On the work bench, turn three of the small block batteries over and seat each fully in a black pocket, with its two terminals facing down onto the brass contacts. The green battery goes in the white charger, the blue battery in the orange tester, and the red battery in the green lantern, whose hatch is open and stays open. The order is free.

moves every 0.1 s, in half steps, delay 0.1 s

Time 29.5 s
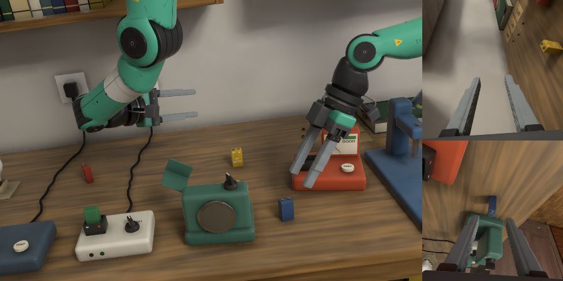C526 R524610426450586486527500404044e608532420 L476588486579523557499593464040e465535427

hold
hold
hold
R487522498
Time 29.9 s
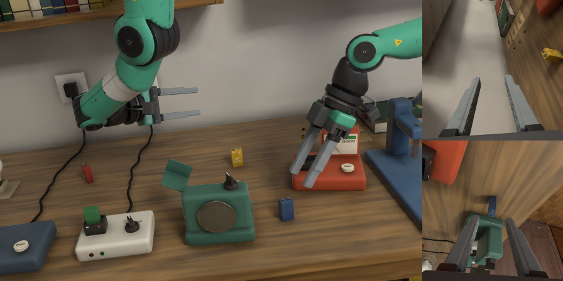C526 R524610426450586486527500404044e608532420 L477588486580522555500593462040e465535428

R473542496
R464556493
R463558491
R470550491
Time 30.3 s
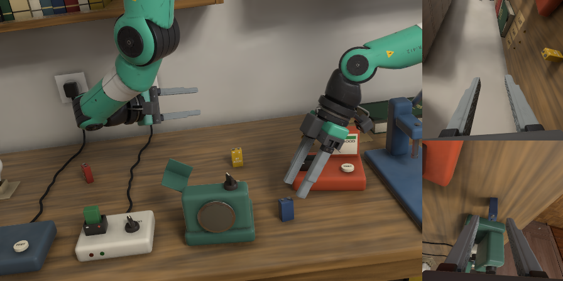C526 R519619425450586486527500404044e602534423 L477588486580522555500593462040e465535428

R477540493500500500460
R484526495500500500460
R492516496500500500460
R497506499500500500460
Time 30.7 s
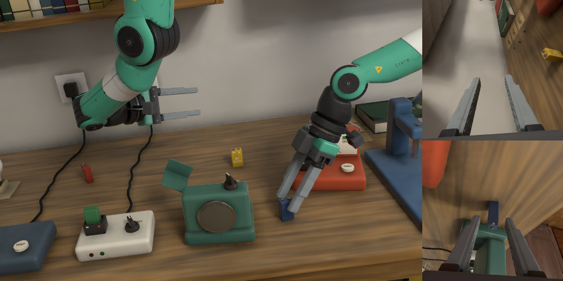C526 R516623424450586486527500404027e597535425 L477588486580522555500593462040e465535428

R500502500499500498473
hold
hold
hold
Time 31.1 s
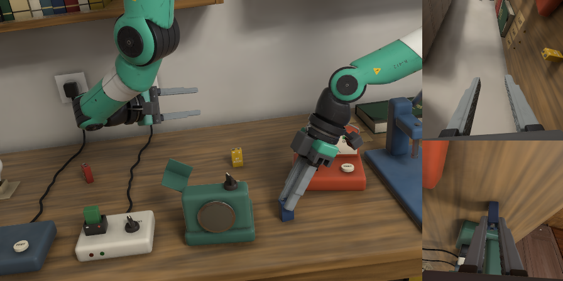C526 R516623424451586486527500404016e597535425 L477588486580522555500593462040e465535428

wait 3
R500488500
R498474501498502501500
R487454506491512505500
R476442516480526509500
